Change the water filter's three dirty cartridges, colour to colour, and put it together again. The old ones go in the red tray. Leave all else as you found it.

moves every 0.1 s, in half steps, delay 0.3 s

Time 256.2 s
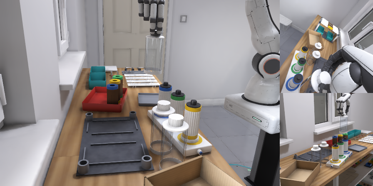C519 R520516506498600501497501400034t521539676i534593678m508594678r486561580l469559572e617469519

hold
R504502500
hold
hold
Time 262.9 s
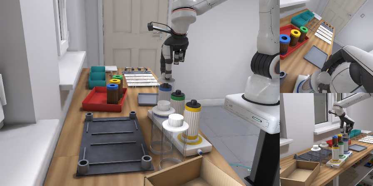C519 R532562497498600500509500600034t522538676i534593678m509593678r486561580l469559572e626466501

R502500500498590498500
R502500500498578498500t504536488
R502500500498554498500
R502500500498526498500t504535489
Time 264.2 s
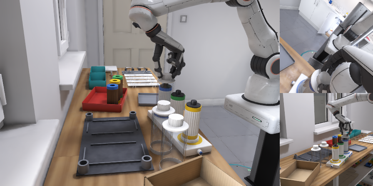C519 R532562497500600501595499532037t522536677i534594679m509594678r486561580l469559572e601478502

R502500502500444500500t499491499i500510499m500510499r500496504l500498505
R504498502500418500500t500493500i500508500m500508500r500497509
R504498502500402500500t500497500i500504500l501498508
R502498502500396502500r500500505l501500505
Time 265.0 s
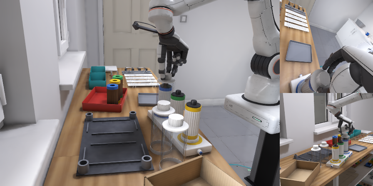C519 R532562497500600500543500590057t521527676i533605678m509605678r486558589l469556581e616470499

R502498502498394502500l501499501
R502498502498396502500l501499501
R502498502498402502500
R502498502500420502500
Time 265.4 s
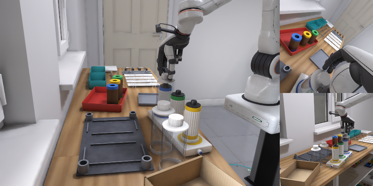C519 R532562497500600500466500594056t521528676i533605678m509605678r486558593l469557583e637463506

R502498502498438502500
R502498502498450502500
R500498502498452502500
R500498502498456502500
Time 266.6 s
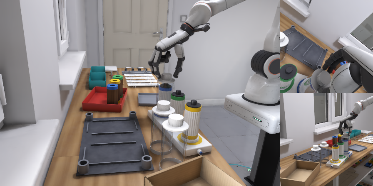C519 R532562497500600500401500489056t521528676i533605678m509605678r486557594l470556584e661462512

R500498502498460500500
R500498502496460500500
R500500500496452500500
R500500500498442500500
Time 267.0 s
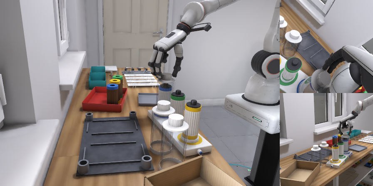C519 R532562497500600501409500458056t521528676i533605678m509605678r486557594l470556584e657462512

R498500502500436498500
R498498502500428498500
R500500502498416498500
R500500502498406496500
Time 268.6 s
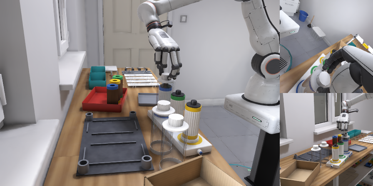C519 R532562497501600499548499412056t521528676i533605678m509605678r486557594l470556584e611472516

Rt500510500i500488500m500488500
R502498500500502500500t500508500i500495500m500495500
R502498500502506500500t501506498i500497499m500496498
R502500500502528500500t502525492i498489496m499488494r500500497l500500497
R502500500500554500500t505541485i497480494m499480491r500500496l501500496
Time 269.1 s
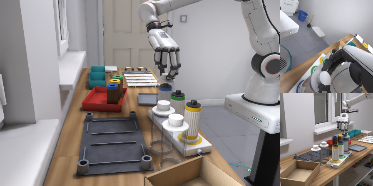C519 R532562497501600499547499412038t521536677i534595678m509595679r486557594l470556584e611472516

R502498502500576502500t505546482i497478493m499478491r500500496l501501496
R504498500500590502500t505546482i497477493m499477491r500500496l501501496
R504498500500596504500r500500496
R504498500500594504500r500501496l500501497
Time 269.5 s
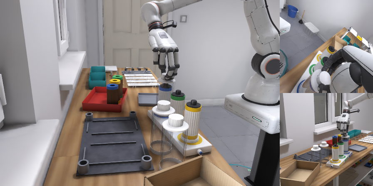C519 R532562497502600500528500404034t521538676i533594678m508594677r486557591l470556582e615469516

R504500500500588504500r500501496l500501497
R502500500500578502500t505545483m500478491r499501496l500501497
R502500500502570502500t504542484i498479493m500480491r499501496l500501497
R502500500502558504500t504541485i498480494m500480492
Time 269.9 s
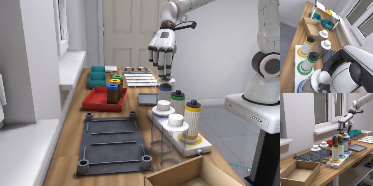C519 R532562497502600500460500408034t521538676i533593678m508593677r486557586l470557577e635463515

R504500500502550504500t503539486m500481493r500502498l500501498
R504502500502548502500i497481494r500502498
R502502500502546500500t503537487i497482494m499482492
R502502500502540500500t504536488i497482495m499482493r499501499
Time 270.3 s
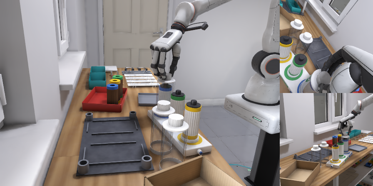C519 R532562498501600499419500441034t521538676i534593678m508593677r486559581l469558573e651462512

R502502500502536500500
R502502500502536500500t504537487
R502502500502536500500
R502502502502536500500
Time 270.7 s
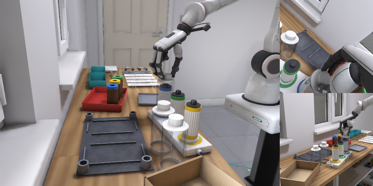C519 R532562497500600499404500471034t521538676i534593678m509593678r486560580l469559572e659462512

R502502502502538500500
R502502500504540498500
R502502502504540498500
R500502502502540500500
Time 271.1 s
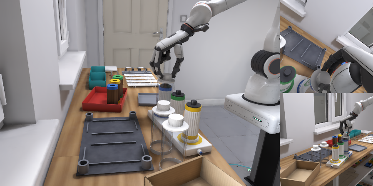C519 R532562497500600498400500498034t522538676i534593678m509593678r485560580l469559572e662462513

R500502502502542500500
R500502502502554498500
R500502502502568498500t502536488
R500502502502578498500
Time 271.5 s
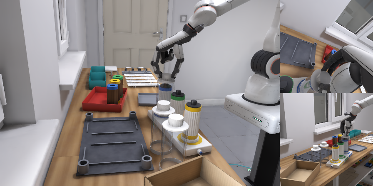C519 R532562497499600499404500528034t522538676i534593678m509593678r485560580l469559572e661462514

R500500502502588498500
R500500502502594498500
R500500502502598496500
R500500502502596496500t502536488i498484495m499484494
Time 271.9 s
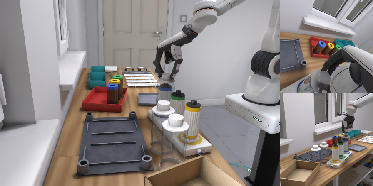C519 R532562497499600498428500569034t522538676i534593678m509593678r485560580l469559572e652462512

R500500502500596496500
R500500502500596498500
R502500502500596498500t503535489
R502500502500598498500
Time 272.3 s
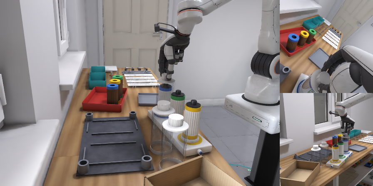C519 R532562497498600500491500600034t521537676i534593678m509593678r485560580l469559572e631464503

R500500502498598498500
R500500502498588498500t504535489m500484494
R500498502498574498500t505536488i497483495m500483493
R502498500498552498500t505538487i497483494m500482493
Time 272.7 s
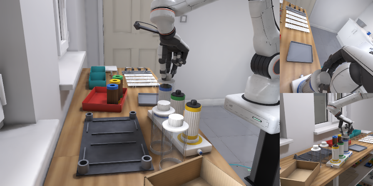C519 R532562497498600501560500580034t520537676i534593678m508593678r485560580l469559572e612472499

R502498502496524500500i497482494
Rt505540486i497481494m499481492
Rt505541485
hold
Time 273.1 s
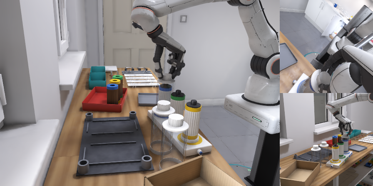C519 R532563497500600502593500537034t520538676i534593678m509593678r485560580l469559572e602477501

R502496500t502521494i499490497m500490496
R502494500t500499500i500499500m501500500
R502494500500498500500i500501500m500501500
Rt500499500i500501500m500501500
R500496500500498500500t500499500i500502500m500502500
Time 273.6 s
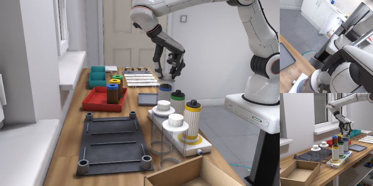C519 R532563497499600500594500535034t521537676i534593678m508593678r485560580l469559572e602477502

R500496502500498500500t500498500i500502500m500502500
R502498502500482500500t500493500i499509500m500509500r500500504l501498504
R502498502500456500500t500493500i500509500m500509500r500498505l500498504
R504500500500430500500r501496506l501498508
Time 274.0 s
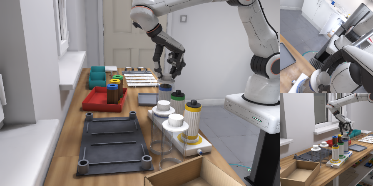C519 R532562497500600500593500536040t521535676i534596678m508596678r485560580l469559572e602477502

R504498500500410500500i500502500r500498507l501498506
R502498502500400502500t501500500r500499506l501500504
R502496502500394502500r500501505l500500502
R502498502500396500500r500500503l501500503
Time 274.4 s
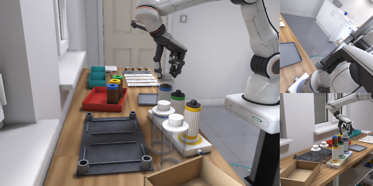C519 R532562497500600500578500562056t521528676i534605678m509605678r486558585l469557577e607475500

R502498502502396500500r500500503
R502498502500396502500
R504498500498396502500
R502498502498396502500
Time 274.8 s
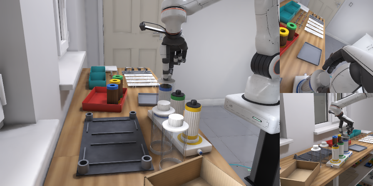C519 R532562497500600499513501599056t521528676i534605678m509605678r486557592l469556583e624466501

R502498502498400502500
R502496502498410504500
R502498500498430504500
R502498500498446502500
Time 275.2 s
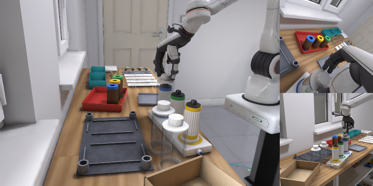C519 R532562497502600499439502579056t521528676i534605678m509605678r486557594l470556584e646462510

R502498502498452502500
R502498502498454502500
R500498502498456502500
R500498502498460500500
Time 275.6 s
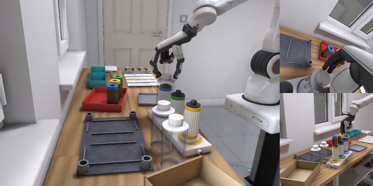C519 R532562497502600500406502534056t521528676i534605678m509605678r486557594l470556584e658462514

R500498502498464500500
R500498500496464500500
R500500500496464500500
R500498502498462502500
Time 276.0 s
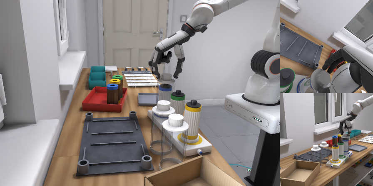C519 R532562497501600501400501501056t521528676i534605678m509605678r486557594l470556584e661462513

R500498502498460500500
R500498500498460500500
R498500500498460500500
R500498500498460500500
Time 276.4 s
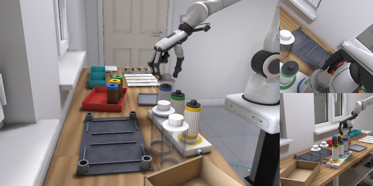C519 R532562497501600501404501474056t521528676i534605678m509605678r486557594l470556584e659462512

R500498500496452500500
R500498500498440498500
R500500502498432498500
R500500502498424498500
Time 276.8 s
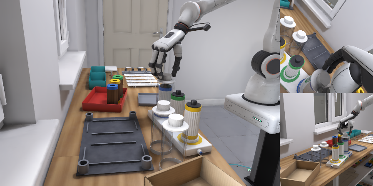C519 R532562497500600501416501446056t521528676i534605678m509605678r486557594l470556584e654462512

R500500502498414498500
R500500500500406496500
R500500502500400496500
R500500502500404496500
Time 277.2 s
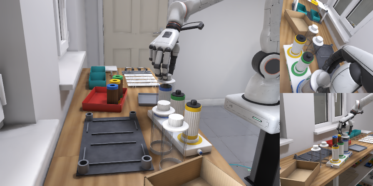C519 R532562497499600501453500412056t521528676i534605678m509605678r486557594l470556584e639462514

R500500500500418496500
R502500500502442496500
R502500500502472496500
R502500502
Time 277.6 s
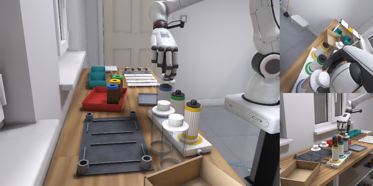C519 R532562497498600500523501403056t521528676i534605678m509605678r486557594l470556584e619468516

hold
hold
hold
R502502500t500502500i500497500m500497499
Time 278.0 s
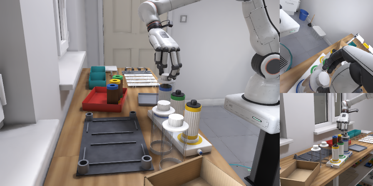C519 R532562497499600500548501412056t521528676i534605678m509605678r486557594l470556584e611471515

R502504500t500507501i500492500m500491500
R502502500500502500500t500511500i500488500m500488500
Rt500511500i500488500m500488500
R502498502500502500500t500505499i500497499m500498499
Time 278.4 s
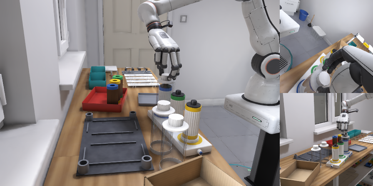C519 R532562497500600501548500412053t522529676i534603678m509604678r486557594l470556584e611471515

R502498500500506500500t502521494i499491497m500493496r500500497l500500498
R502500502500528500500t504539486i497483494m500485492r500500496l500500496
R504498500500552500500t505546482i497478493m499480491r500500496l501501496
R504498500500576500500r500500496l501501496
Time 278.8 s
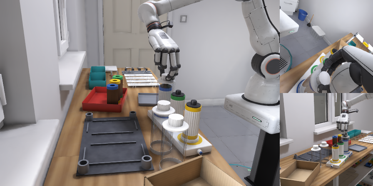C519 R532562497500600500547500412037t521536677i534594679m509594678r486557594l470556584e611471516

R504498498500590502500t506546482i497475492m499478491r500500496l501501497
R504498498500596504500r500501496l500501497
R504498498500596504500i496476492r500501496l500501497
R504498498500588504500t506545482i496478493m499480492r500501496l500501497
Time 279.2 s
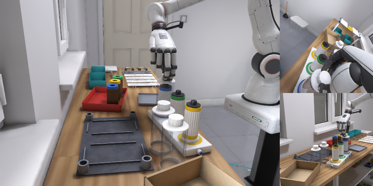C519 R531563498502600501504501400033t521539676i534594678m508594677r486557588l470557579e619468516

R504500498500580504500t506543484i496479494m499481493r500501496l500501497
R502500498500570504500t506541485i497480494m500482494r499501497l500501497
R502500498500560502500t506540486m500483494r499501497
R502500498500550502500t506538487i497481494r499502498
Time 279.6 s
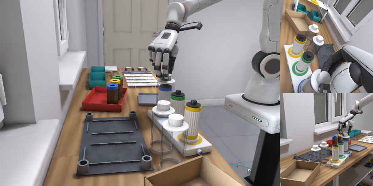C519 R532563498502600500440501420033t520539676i534593678m508593677r486558583l469558575e640462514

R502502498502546502500t506536488i497482495m499484494
R502502498502546502500t506534489i497483495m500485495r500502499
R502502498502542500500
R502502498502538500500t506533489
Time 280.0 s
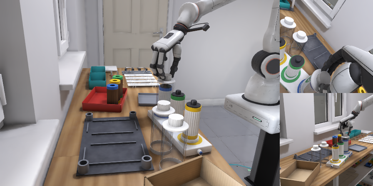C519 R532563498501600499412500452034t520538676i534594678m509593677r486560580l469559572e653462512

R502502498502536500500
R502502500502536500500t506535488m499485494
R502502500502536500500
R502502500502538500500t505537487i497481494m499484494
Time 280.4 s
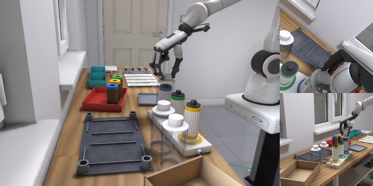C519 R532562497501600499402500482034t521538676i534594678m509593677r486561579l469559572e659462512

R502502500502538500500
R500502500502538500500t505538487i497480494m500483494
R500502500502540500500
R500502500502544498500
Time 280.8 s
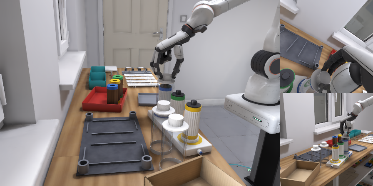C519 R532563497500600499400500509034t521539676i533594678m508593677r486561579l469559572e662462513

R500502500502556498500
R500502500502568500500
R500500500502578500500t505537487i498481494m499484494
R500500502502588498500
